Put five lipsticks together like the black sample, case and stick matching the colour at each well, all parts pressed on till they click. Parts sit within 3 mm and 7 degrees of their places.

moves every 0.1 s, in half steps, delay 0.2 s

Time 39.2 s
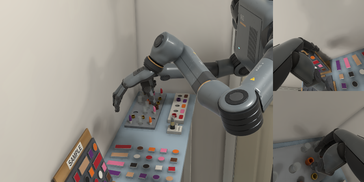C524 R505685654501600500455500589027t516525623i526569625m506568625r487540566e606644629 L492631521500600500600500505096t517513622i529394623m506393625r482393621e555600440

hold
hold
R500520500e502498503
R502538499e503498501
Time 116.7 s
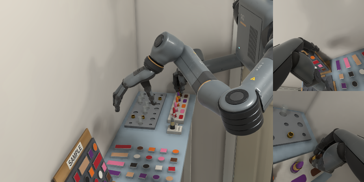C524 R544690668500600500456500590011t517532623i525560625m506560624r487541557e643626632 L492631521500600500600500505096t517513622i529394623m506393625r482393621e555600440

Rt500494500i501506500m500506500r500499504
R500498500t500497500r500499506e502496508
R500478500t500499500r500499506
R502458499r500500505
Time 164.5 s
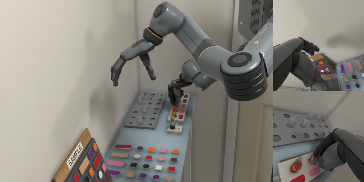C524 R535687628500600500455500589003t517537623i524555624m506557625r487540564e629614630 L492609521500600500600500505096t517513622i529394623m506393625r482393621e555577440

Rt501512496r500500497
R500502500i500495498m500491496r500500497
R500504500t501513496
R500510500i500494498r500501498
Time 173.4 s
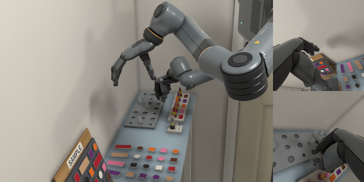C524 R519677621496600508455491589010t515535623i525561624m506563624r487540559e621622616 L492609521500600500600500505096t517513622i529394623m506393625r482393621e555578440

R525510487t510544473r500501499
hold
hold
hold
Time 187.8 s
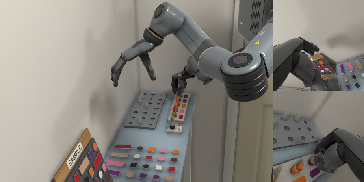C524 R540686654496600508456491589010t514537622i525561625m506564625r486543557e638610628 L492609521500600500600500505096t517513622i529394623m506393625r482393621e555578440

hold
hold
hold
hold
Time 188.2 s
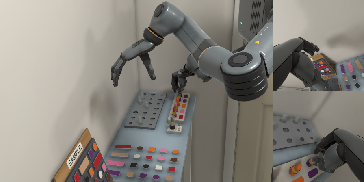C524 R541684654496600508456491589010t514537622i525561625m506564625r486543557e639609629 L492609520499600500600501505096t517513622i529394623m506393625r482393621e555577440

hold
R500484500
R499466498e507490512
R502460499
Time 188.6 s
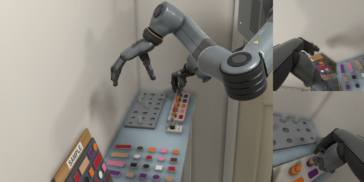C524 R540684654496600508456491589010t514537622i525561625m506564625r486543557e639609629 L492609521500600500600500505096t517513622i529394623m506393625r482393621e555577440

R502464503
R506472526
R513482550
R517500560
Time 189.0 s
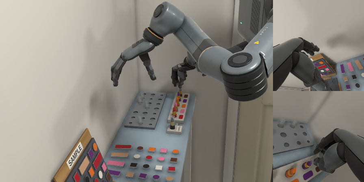C524 R541676654496600508456491589010t514537622i525561625m506564625r486543557e641607630 L492609520500600500600500505096t517513622i529394623m506393625r482393621e555577440

R515512554
R509510532
hold
hold
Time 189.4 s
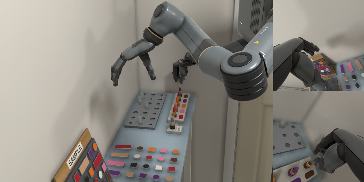C524 R543676666496600508456491589010t514537622i525561625m506564625r486543557e643604634 L492609521500600500600500505096t517513622i529394623m506393625r482393621e555577440

hold
hold
hold
R503520501e496500505
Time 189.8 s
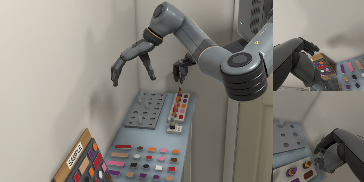C524 R543676667496600508456491589010t514537622i525561625m506564625r486543557e643604634 L492609520500600500600500505096t517513622i529394623m506393625r482393621e555577440

R504538502e491506501
R503538501
R500530500
R500524500
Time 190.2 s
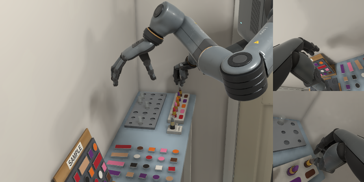C524 R544681667496600508456491589010t514537622i525561625m506564625r486543557e642604634 L492609521500600500600500505096t517513622i529394623m506393625r482393621e555577440

R500524500
R500522500
R503520501
R505524501
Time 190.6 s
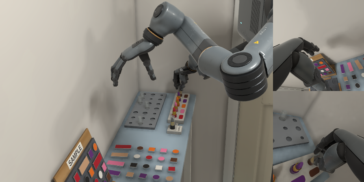C524 R544686667496600508456491589010t514537622i525561625m506564625r486543557e640606633 L492609520500600500600500505096t517513622i529394623m506393625r482393621e555577440

R504526502
R504530502
R504532502
hold
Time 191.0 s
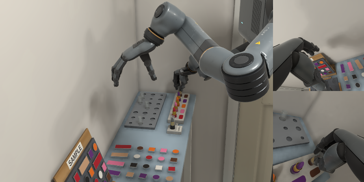C524 R544687667495599509455489589009t514537622i525561625m506564624r486543557e639607632 L492609520499600500600501505096t517513622i529394623m506393625r482393621e555577440

R506532503
hold
hold
R504512502
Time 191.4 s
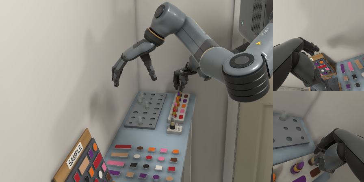C524 R544687667495599510455489589009t514537622i525561625m506565624r486543557e639607632 L493609520499600500600501505096t517513622i529394623m506393625r482393621e555577440

R501494502
R498488504e504490511
R499484503e503490512
R502486499
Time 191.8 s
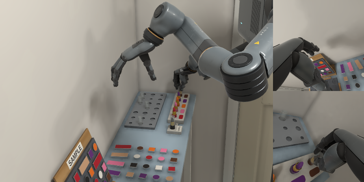C524 R544686667496600508456491589009t514537622i525561625m506565625r486543557e640607632 L492609521500600500600500505096t517513622i529394623m506393625r482393621e555578440

hold
hold
hold
hold
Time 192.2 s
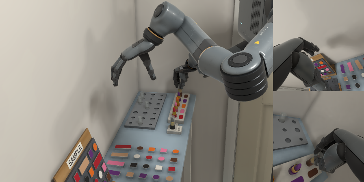C524 R544684667496600508456491589009t514537622i525561625m506565625r486543557e641605633 L492609520499600500600501505096t517513622i529394623m506393625r482393621e555577440

hold
hold
R502498499
hold
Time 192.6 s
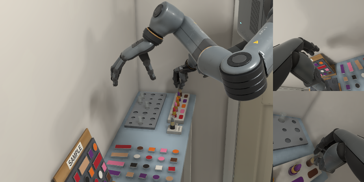C524 R544684667496600508456491589009t514537622i525561625m506565625r486543557e641605633 L492609521500600500600500505096t517513622i529394623m506393625r482393621e555577440

hold
hold
R499508503491500496500t505524490i499486495m500486494
R499514503483500491500t501500500i500499500m500499500
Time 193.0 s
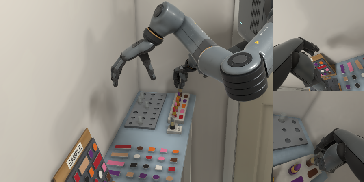C524 R544684667496600508456491589009t514537622i525561625m506565625r486543557e641605633 L492609521500600500600500505096t517513622i529394623m506393625r482393621e555577440

R499512503t500499500i500501500m500501500
R500506500496498498500t500500499i500501500m500502500
Rt500500499i500502500m500502500
Rt500499500i500502500m500503500
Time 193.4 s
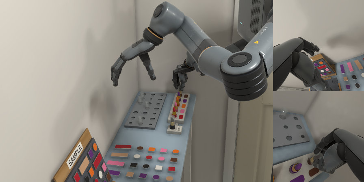C524 R544686668500600501455499589014t514534623i525563625m506566625r486543557e639605636 L492609521500600500600500505096t517513622i529394623m506393625r482393621e555577440

Rt501492500i501506499m500506499r500499504
R500498500t502491501r500499505
R498486501t502494501i500503500m500501500r500499505
R500472500m500497500r500499505
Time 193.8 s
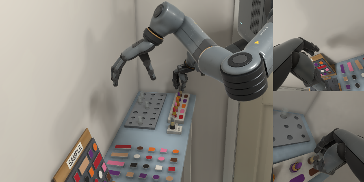C524 R544686667500600500455500589024t514529622i525567624m506571625r487542559e639605636 L492609521500600500600500505096t517513622i529394623m506393625r482393621e555577440

R500464500r500499504
R494466497t501500500r500499503
R464476479r500499502
R430488460e447534505
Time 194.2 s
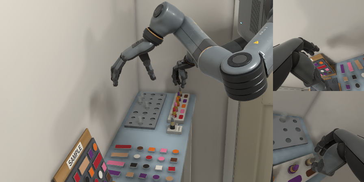C524 R544680667500600500455500589028t516525623i526569625m506569624r487541565e640603637 L492609521500600500600500505096t517513622i529394623m506393625r482393621e555577440

R412500452e429544502
R410510451e422546497
R412516450e419544489
R414518449e416540484
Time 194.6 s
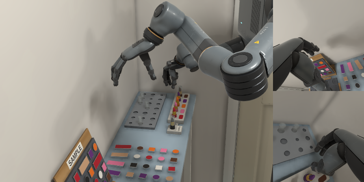C524 R532678660500600500455500589027t517525623i526569625m506569624r487540566e631609637 L492609521499600500600501505096t517513622i529394623m506393625r482393621e555577440

R415518450e414534481
R417520454e416530480
R431516462e432520482
R453512472
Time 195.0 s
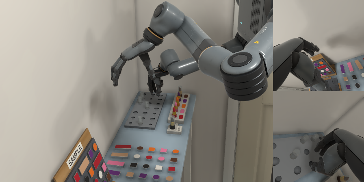C524 R513682649500600500455500589027t517525623i526569625m506569624r487540566e613618634 L492609521499600500600501505096t517513622i529394623m506393625r482393621e555577440

R477506485
hold
hold
hold
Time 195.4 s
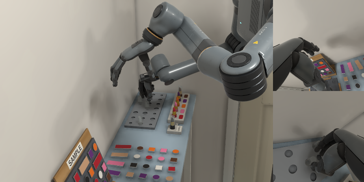C524 R502685642500600500455500589027t517525623i526569625m506569624r487540566e602621630 L492609520500600500600500505096t517513622i529394623m506393625r482393621e555577440

R498514501
R497530502
R498534501
R500528500t500501500i500497500m500498500
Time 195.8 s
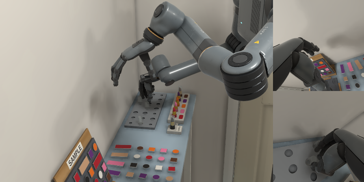C524 R502687643500600500455500589027t517525623i526569625m506569624r487540566e602621630 L492609521500600500600500505096t517513622i529394623m506393625r482393621e555577440

R502518499t500504500i499495500m500495500
R502508499i499495500
R502504499i499494500m500495500
Rt500503500i499494500m500495500
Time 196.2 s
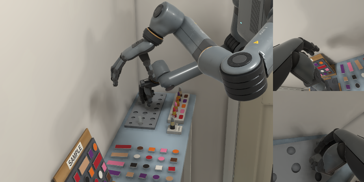C524 R502692643500600500455500589022t517527623i525565625m506566624r487540566e601622629 L492609521500600500600500505096t517513622i529394623m506393625r482393621e555577440

Ri499494499m500495500
Rt500498500i500499499m500495500
R500498500t500501500i500498500m500499500
R502488499508500505500t502516496i499492498m500495497r500500499
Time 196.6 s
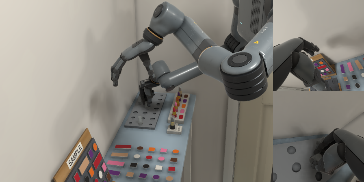C524 R502692643500600500455500589015t517529623i525560625m506560625r487540566e601622629 L492609521500600500600500505096t517513622i529394623m506393625r482393621e555577440

R504478495516500507500t503530489i499485495m500489494r500500497
R518468483512500505500t504535484i498481492m500485492
R530460468r500500497
R549458453t505535483i498478490m500482491r500500497e551496496
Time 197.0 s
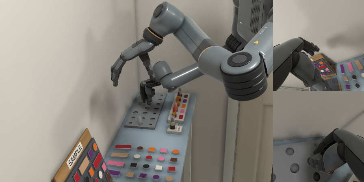C524 R503689642497600507455492589011t517531623i525559625m506559624r487540564e602622628 L492609521500600500600500505096t517513622i529394623m506393625r482393621e555577440

R560458441t506539480i498475488m500480489r500500497e558494492
R567460437t507543476i498473487m500478487r500500497e561492485
R569464436t508544474i498472486m500477486r500500497e559492482
R566472435e556490481
